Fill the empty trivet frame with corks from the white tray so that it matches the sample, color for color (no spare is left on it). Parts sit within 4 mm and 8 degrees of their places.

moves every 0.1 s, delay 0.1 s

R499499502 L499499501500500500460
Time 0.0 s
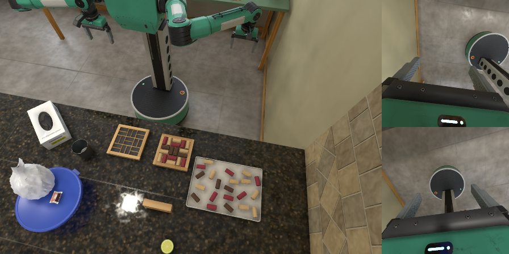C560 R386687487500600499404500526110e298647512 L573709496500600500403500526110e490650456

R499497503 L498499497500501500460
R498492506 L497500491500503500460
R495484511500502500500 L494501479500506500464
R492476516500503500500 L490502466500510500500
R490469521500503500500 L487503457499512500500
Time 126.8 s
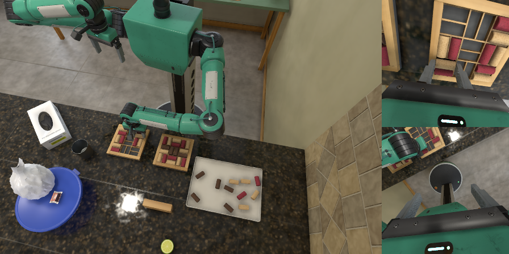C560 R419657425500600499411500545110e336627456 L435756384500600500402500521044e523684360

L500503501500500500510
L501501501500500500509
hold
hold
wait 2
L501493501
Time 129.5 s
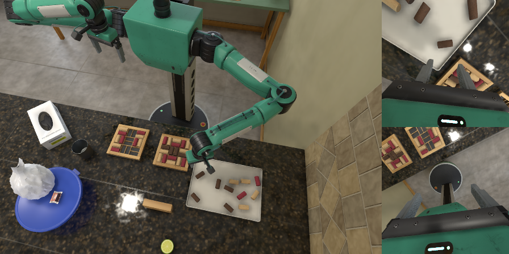C560 R419657425500600499411500545110e335627456 L514740337499600501404500472053e593674385

L546500474500491499500e511501511
L545502474500492500500e509501509
L545504474499492500500e507501507
L546505474499491499500
L545507475500491499500
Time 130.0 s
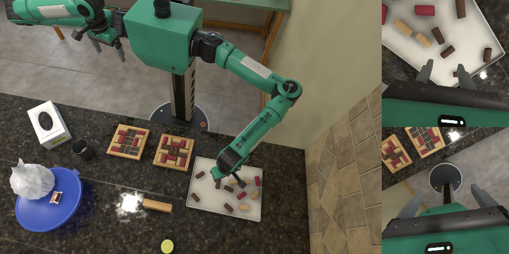C560 R419657425500600499411500545110e336627456 L539742322499600500410499457053e600674392

L542510477500493500500
L537513479499495500500
L527517485499497499500
L517518491
L507515496
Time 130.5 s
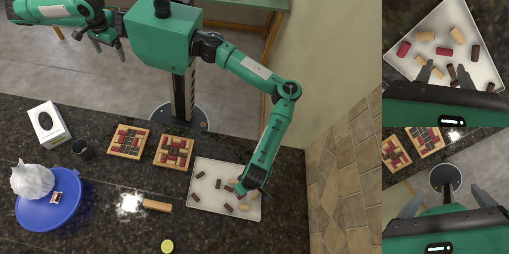C560 R419657425500600499411500545110e335627456 L560749310500600500416500447053e600677393

L501510499
L499504501
hold
hold
hold
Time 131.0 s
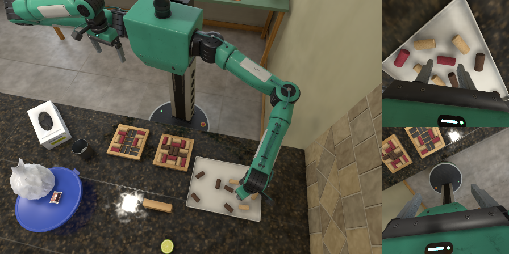C560 R419657425500600499411500545110e335627456 L562754308500600500415500447053e599678392

hold
L498498502
hold
L498498501
hold
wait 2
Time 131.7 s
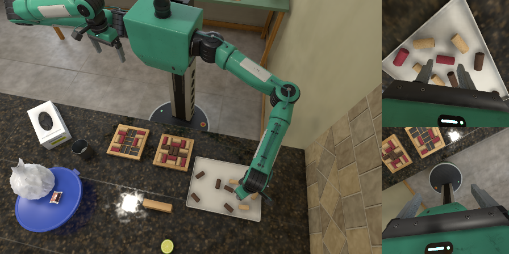C560 R419657425500600499411500545110e335627456 L562754308500600500415500447053e599678392

L500503501500499500500
L499507501e496499496
L499509501
L499509501
L500507501
L500503501
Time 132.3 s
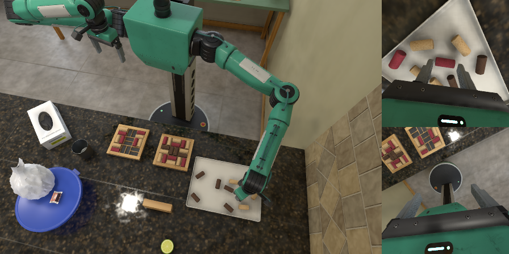C560 R419657425500600499411500545110e335627456 L562758308500600500416500446053e598679391

hold
hold
L499499502500500500486
hold
hold
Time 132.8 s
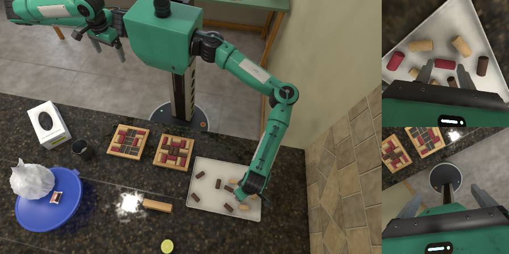C560 R419657425500600499411500545110e335627456 L562760308500600500416500446049e598679391

L500498501
hold
L500498501499500500494
hold
L499499502500500500500
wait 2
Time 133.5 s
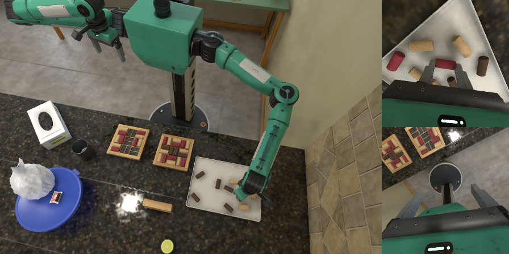C560 R419657425500600499411500545110e335627456 L562760308500600500416500446044e598679391

hold
L500492501500500500506
L499484501
L495475503
L489469507500501500500
L476469512500503500500
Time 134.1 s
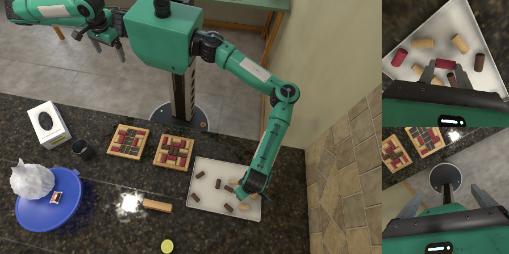C560 R419657425500600499411500545110e335627456 L561754308500600500416500446044e599678391

L463474517500505500500
L455481521500507500500e495493493
L452486522500508500500
L451490522500509500500
L451493522501509500500
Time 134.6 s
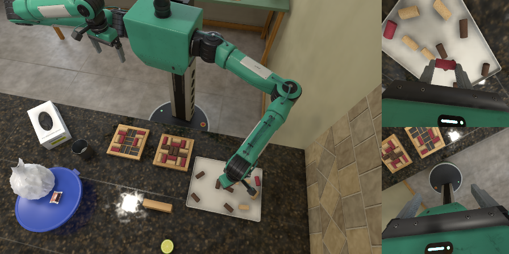C560 R419657425500600499411500545110e335627456 L542742317500600499411500455044e598674391

L451494523501509500500
L450495523500509500500e482499483
L450496523500509500500e481498482
L451497523500509501500e477499481
L451498523500509501500e475500481
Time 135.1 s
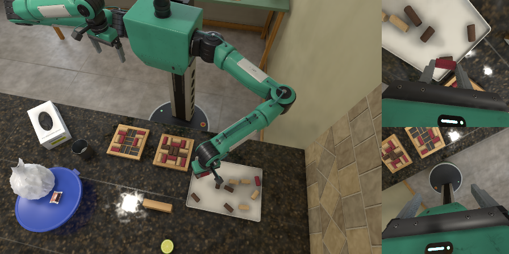C560 R419657425500600499411500545110e335627456 L515739329501600500404500471044e590674383

L451498523500509500500e472500480
L451499523500509500500e469498480
L451499522500509500500
L450499522500509500500
L450500523500509500500
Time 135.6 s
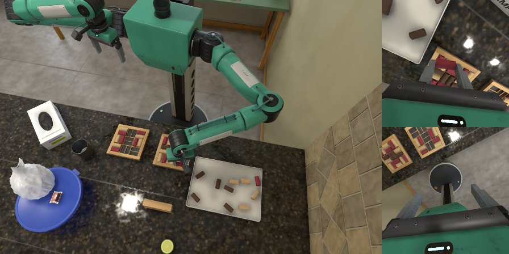C560 R419657425500600499411500545110e336627456 L488739341500600500401500488044e575673373

L451500523500509501500
L451501523500509501500e458501484
L452502523500509500500e455499485
L452502522500509500500e455502488
L451504522500509500500e454506490
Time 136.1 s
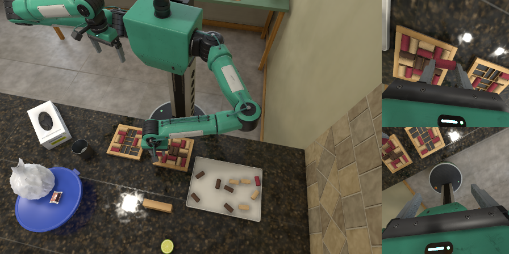C560 R419657425500600499411500545110e336627456 L461740353500600500400500505044e553674363

L452506522500509500500e451504492
L455508521500507501500
L459510519500505501500
L470514515500504501500
L481516510
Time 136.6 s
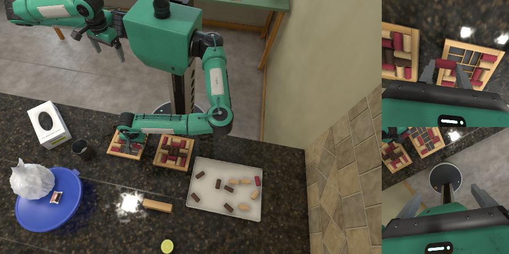C560 R419657425500600499411500545110e336627456 L436744364500600500402500520044e528677360

L491514505
L498509502
L501505501
hold
hold
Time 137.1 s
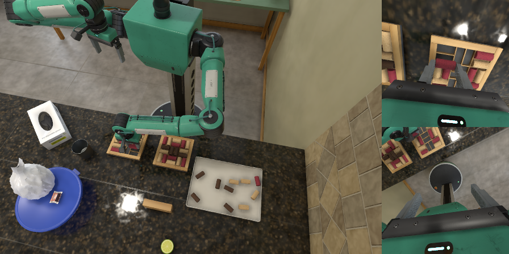C560 R419657425500600499411500545110e336627456 L430751366500600500402500521044e522681360

hold
hold
hold
L502499501
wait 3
L501504501
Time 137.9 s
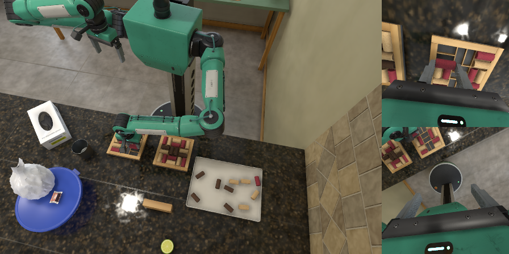C560 R419657425500600499411500545110e336627456 L431751366500600500402500521044e522681360

L501508500
L501510500
L501509501
L501509501
L501508501
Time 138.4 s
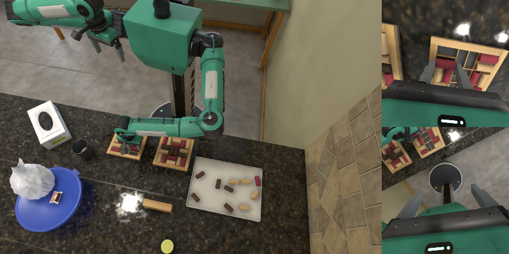C560 R419657425500600499411500545110e336627456 L431755366500600500402500521044e522683360

L501505501e498499500
L500502500500500500510e498497500
L500500501500500500509e497502501
L501500501e498504501
Le499501500
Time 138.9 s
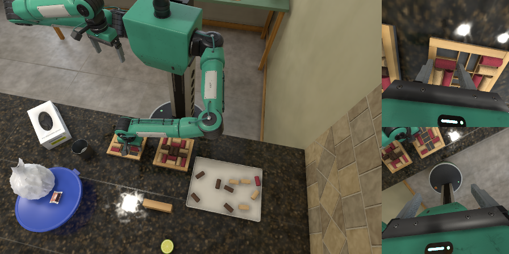C560 R419657425500600499411500545110e335626456 L431758366500600500402500521053e522684360

hold
hold
hold
hold
L501493501
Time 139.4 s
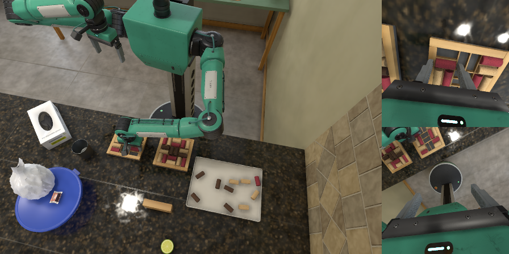C560 R419657425500600499411500545110e335627456 L431758366500600500402500521053e522684360

L502485500
L510476496
L520472491
L533474484500499500500
L542480479e541487502
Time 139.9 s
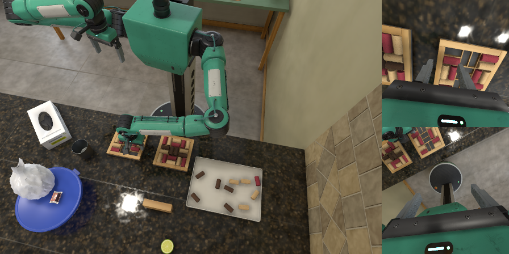C560 R419657425500600499411500545110e335627456 L437747363500600500402500521053e527679360

L547485476500499500500
L548489476500498499500
L548493476
L547494475500499500500e540495510
L548495475499498500500
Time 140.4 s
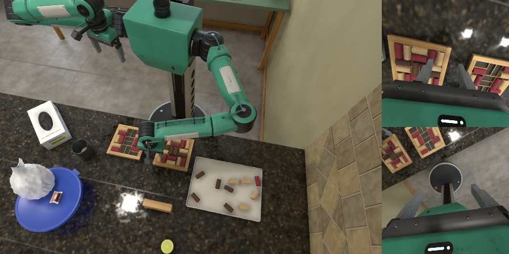C560 R419657425500600499411500545110e335627456 L462741349500600500402500519053e551675363

L548496476
L548497476500499499500
L548498475500498499500
L548499475e528499514
L548499476500499500500e526498514
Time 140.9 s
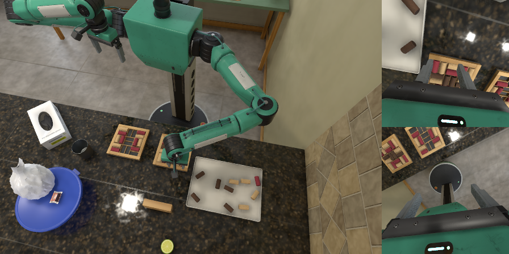C560 R419657425500600499411500545110e336627456 L489740335500600500401500515053e572674371

L547498476500498500500e523499514
L547499476e520500513
L548499475499499499500e517500512
L548500475499498499500e515501511
L547501476e512501509
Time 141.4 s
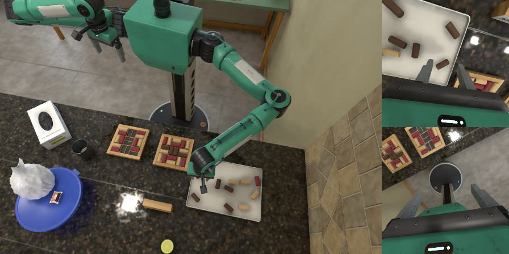C560 R419657425500600499411500545110e335627456 L515740321500600500401500513053e585674379

L547501476500498500500
L547502476
L547503476499499499500
L547505476499498499500
L546507477e500502500
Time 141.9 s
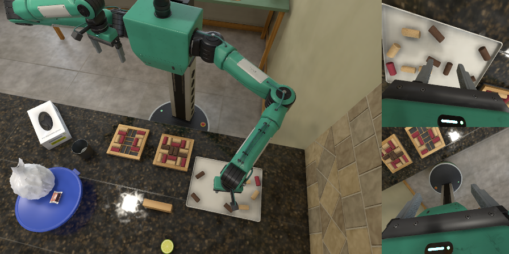C560 R419657425500600499411500545110e335627456 L541742307500600500401500510053e592675384

L543510479e496502496
L539513480500499499500
L528517486
L517519491
L508515496
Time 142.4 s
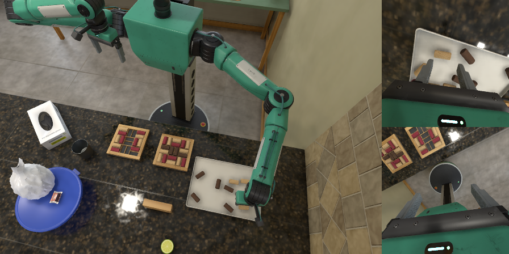C560 R419657425500600499411500545110e335627456 L561750296500600501400500508053e590677383

L501509500
L499504502
L499500502499500500500
hold
hold
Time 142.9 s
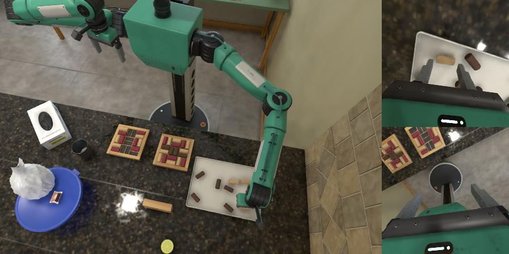C560 R419657425500600499411500545110e335627456 L563755295500600500400500508053e589679383

hold
hold
L498498501
L497498502
L498498502
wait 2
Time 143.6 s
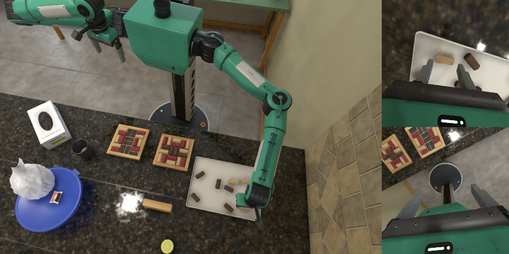C560 R419657425500600499411500545110e335627456 L562754295500600500400500508053e590679383

L500502501
L501507501500501500500
L500509501
L500509502
L500506502
L500503501
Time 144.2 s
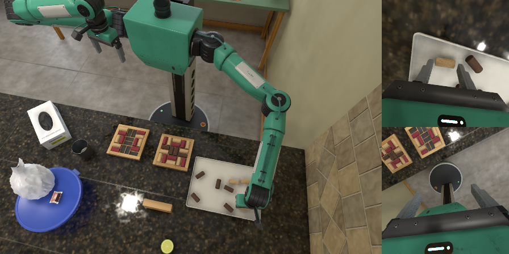C560 R419657425500600499411500545110e335627456 L563759295500600500400500509053e589681382

L499500501
hold
L499498502500500500486
hold
L500499501
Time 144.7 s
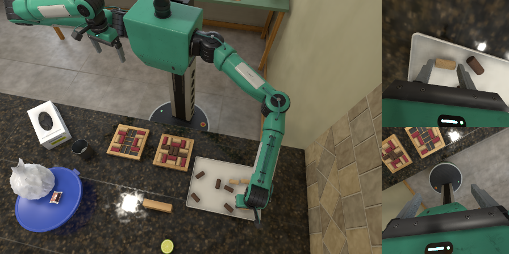C560 R419657425500600499411500545110e335627456 L562760295500600500400500509052e589681382

L500499501
hold
L499499502500500500494
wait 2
L500499501
hold
L499495501500500500506
L499489501
L497479503
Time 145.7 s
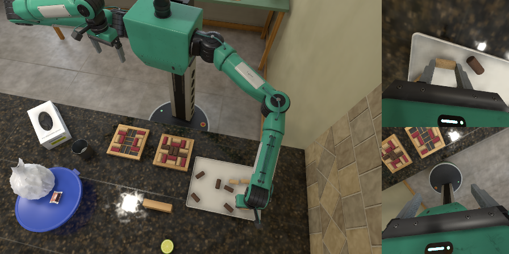C560 R419657425500600499411500545110e335627456 L562759295500600500400500509044e589681382

L493469506e503486502
L482467511
L467471517500501500500
L457478521
L453484523500501500500
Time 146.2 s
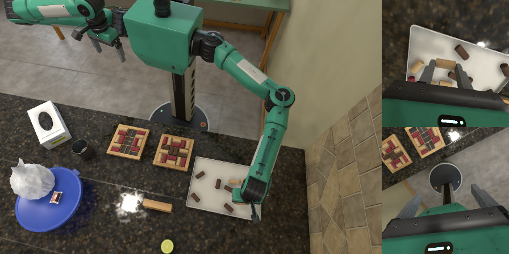C560 R419657425500600499411500545110e335627456 L555746299500600500400500510044e591676384

L451489524
L450492525501502500500e491496492
L450493525e488496489
L450494525500502501500e487498490
L450496525e485499489
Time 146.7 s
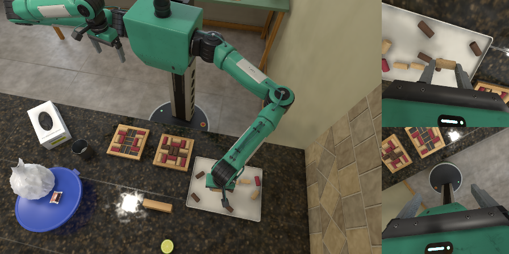C560 R419657425500600499411500545110e335627456 L528740312501600500401501512044e589674382

L450497525e481499486
L450498525500501500500e478498485
L450498525500502500500
L450498525
L450499525501502501500
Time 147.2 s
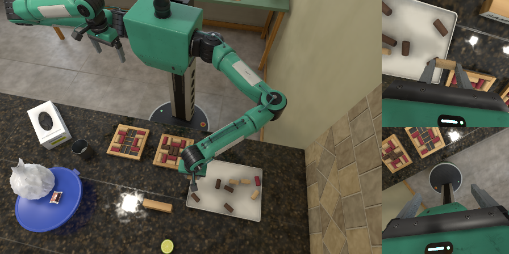C560 R419657425500600499411500545110e336627456 L501739325500600499401501515044e579673375

L451499525
L451499525500502500500e466500484
L451500525e462497484
L450501526500501500500
L450501526500502501500
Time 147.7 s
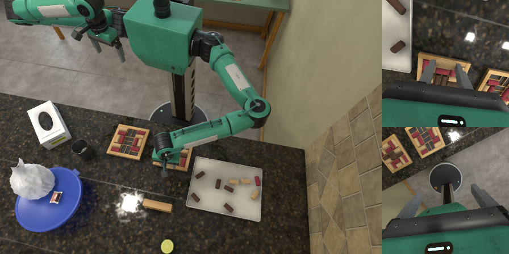C560 R419657425500600499411500545110e336627456 L474739338501600500402501517044e562673366

L451502525
L452503525500501500500e456503490
L452505525500502500500e454502492
L453506524e453503494
L455509523500501501500
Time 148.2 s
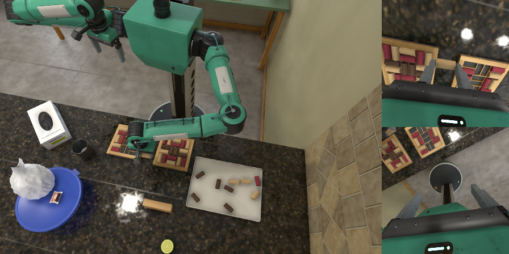C560 R419657425500600499411500545110e336627456 L450741350501600500402501520044e539674361

L462512519
L473516514
L485516508
L495512504
L501507501
